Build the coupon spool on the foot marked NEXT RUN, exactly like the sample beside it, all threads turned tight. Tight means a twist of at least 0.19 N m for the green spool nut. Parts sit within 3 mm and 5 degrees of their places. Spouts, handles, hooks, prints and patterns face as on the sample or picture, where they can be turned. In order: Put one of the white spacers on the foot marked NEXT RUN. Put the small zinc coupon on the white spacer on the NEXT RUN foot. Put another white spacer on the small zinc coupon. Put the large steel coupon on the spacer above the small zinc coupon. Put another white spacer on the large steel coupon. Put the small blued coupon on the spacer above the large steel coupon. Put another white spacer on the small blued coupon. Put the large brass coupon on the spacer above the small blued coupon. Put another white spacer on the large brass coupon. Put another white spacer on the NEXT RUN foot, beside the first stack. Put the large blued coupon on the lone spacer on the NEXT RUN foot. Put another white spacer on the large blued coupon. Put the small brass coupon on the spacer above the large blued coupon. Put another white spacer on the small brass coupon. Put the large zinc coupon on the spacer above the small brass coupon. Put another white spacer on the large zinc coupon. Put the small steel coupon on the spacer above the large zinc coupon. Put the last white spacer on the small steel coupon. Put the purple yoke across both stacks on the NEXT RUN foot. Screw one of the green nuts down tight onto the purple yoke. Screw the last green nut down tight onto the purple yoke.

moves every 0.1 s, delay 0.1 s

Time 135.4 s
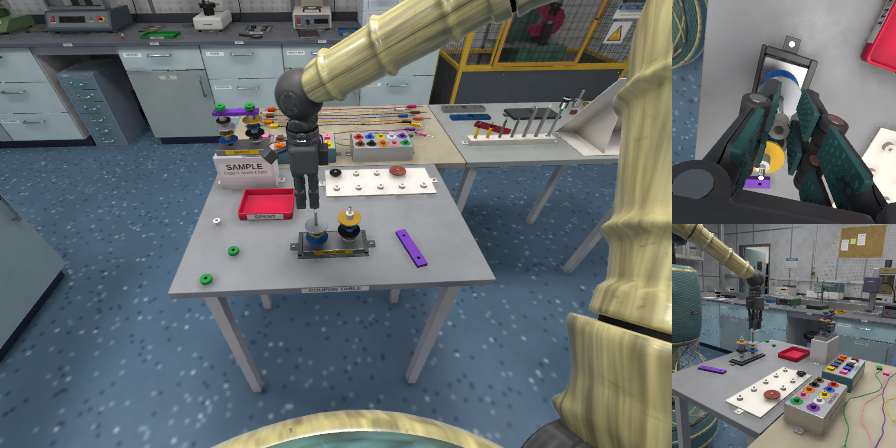C543 R487609388500600500496500600018e583492345

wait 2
R500501500
R500502500
R500504499
R500504499
R500505500
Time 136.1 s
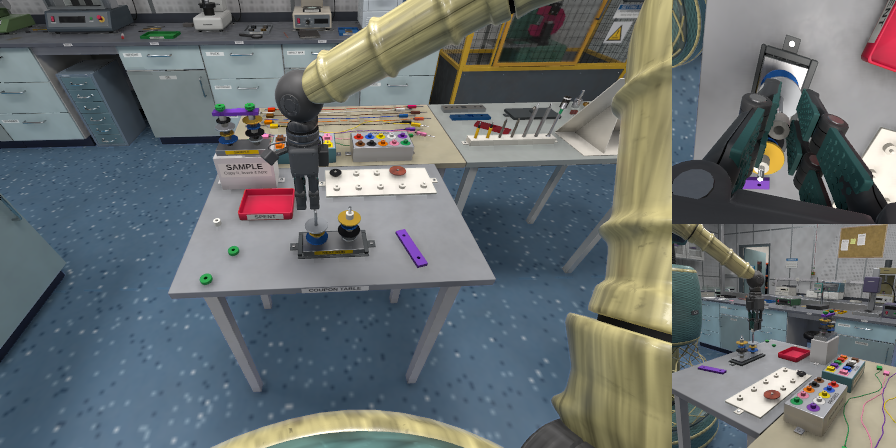C543 R487610388500600500496500600018e583493345

R500505500
hold
hold
hold
hold
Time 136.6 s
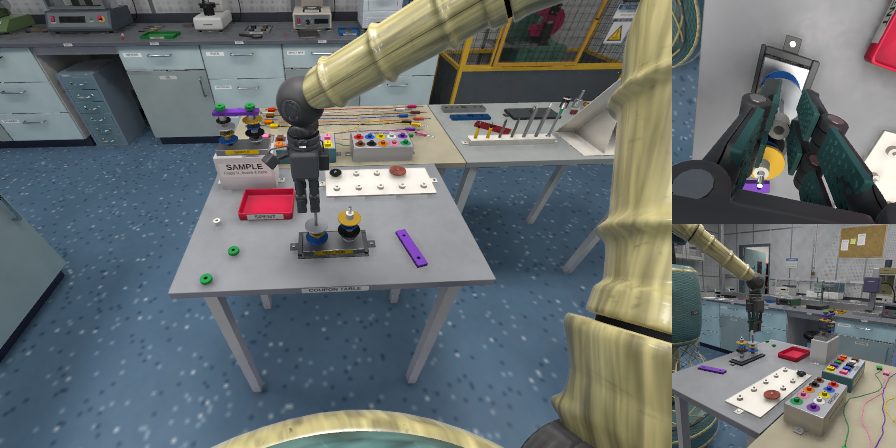C543 R487612388500600500496500600018e582493346

hold
hold
R500500500
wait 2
R500501500
R500504500e502504503
R500510500
R500515500
R500521500
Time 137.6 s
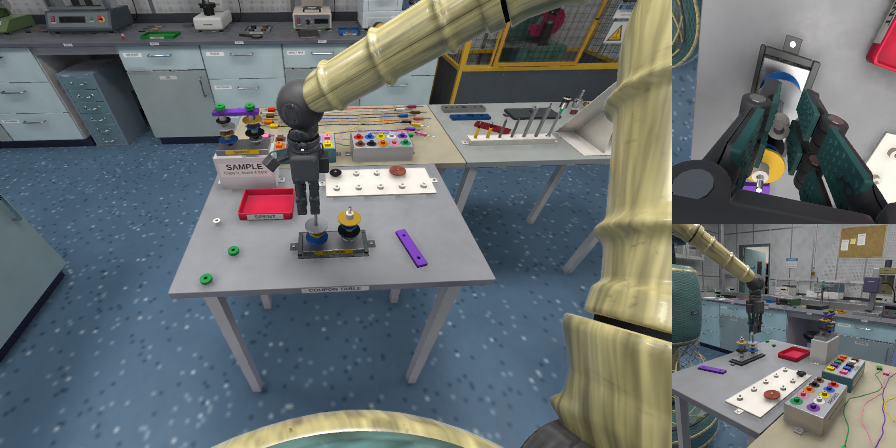C543 R487613388500600500496500600018e582495347

R500530500
R500535500
R501534501498500502517
R501508500
hold
